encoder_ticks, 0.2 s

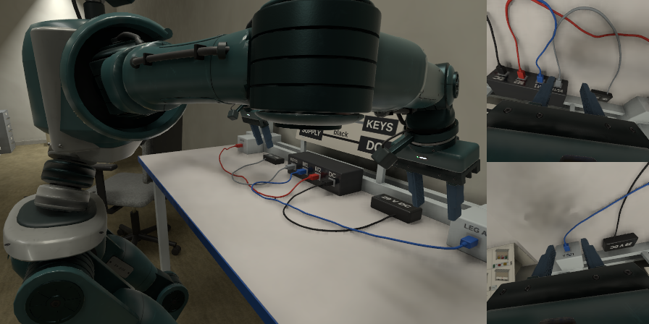R joints 105 79 -110 100 -96 66 -157, 487 -444 123, 35 -1 -94, 0 100 0, 50. L joints 89 35 -90 108 70 -84 75, 490 107 125, 33 -1 -94, -1 100 -1, 50. Torso joints 333. Base. Camera -26 -709 337, 46 85 -28, 88 -47 0
3247,2947,802,3190,954,2799,261,50,3058,2446,1026,3281,2847,1095,2902,50,333,0,0,2048

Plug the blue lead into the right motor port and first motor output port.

3246,2948,802,3191,955,2800,261,50,3057,2446,1026,3280,2848,1094,2902,50,333,0,0,2048
